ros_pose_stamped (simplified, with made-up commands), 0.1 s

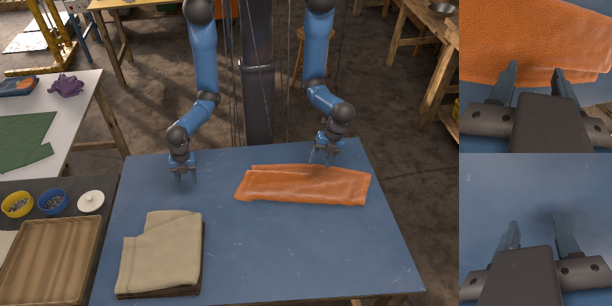R 426 -331 908, 9 0 -100, 5 -100 0, 50. L 416 182 939, 11 -29 -95, -16 -95 27, 53. Base. Camera 1286 -115 1911, -70 -3 -71, 4 100 -8
right_pose: {position: {x: 0.4255, y: -0.3310, z: 0.9076}, orientation: {x: 0.999, y: 0.025, z: 0.043, w: 0.001}}
right_gripper: {position: 0.0503}
left_pose: {position: {x: 0.4163, y: 0.1815, z: 0.9389}, orientation: {x: 0.985, y: -0.074, z: 0.067, w: 0.143}}
left_gripper: {position: 0.0529}
base: {forward: 0.0000, left: 0.0000, turn_left: 0.000}

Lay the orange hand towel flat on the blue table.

right_pose: {position: {x: 0.4033, y: -0.3422, z: 0.9085}, orientation: {x: 0.998, y: 0.016, z: 0.053, w: 0.000}}
left_pose: {position: {x: 0.4171, y: 0.1386, z: 0.9385}, orientation: {x: 0.984, y: -0.126, z: 0.062, w: 0.112}}
left_gripper: {position: 0.0544}
base: {forward: 0.0000, left: 0.0001, turn_left: 0.000}
